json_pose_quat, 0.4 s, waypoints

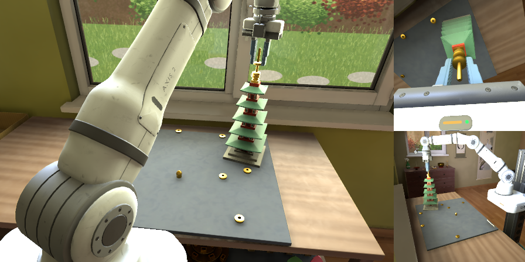R 675 -284 376, 0 0 -100, -40 -92 0, 25. Base. Camera -159 -167 600, 86 7 -51, 10 -99 2
{"arm": {"position": [0.675, -0.284, 0.376], "rotation": [0.001, 0.979, -0.204, 0.000], "gripper": 0.025}, "base": [0.000, 0.000, 0.000]}

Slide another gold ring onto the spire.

{"arm": {"position": [0.674, -0.283, 0.352], "rotation": [0.004, 0.979, -0.205, 0.004], "gripper": 0.021}, "base": [-0.001, 0.000, -0.001]}
